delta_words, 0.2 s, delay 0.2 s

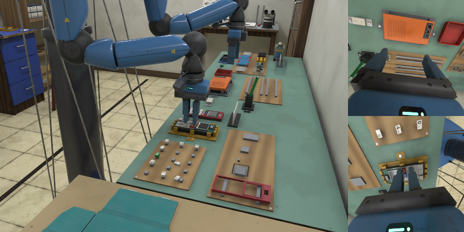R 59 390 821, 0 100 0, -95 0 30, 17. L 258 304 1244, 0 100 0, 36 0 93, 94. Base. Camera 440, 1 42 91, 100 -2 0

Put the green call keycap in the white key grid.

R left 50 near 77 tipaway 0 L right 0 B500500500
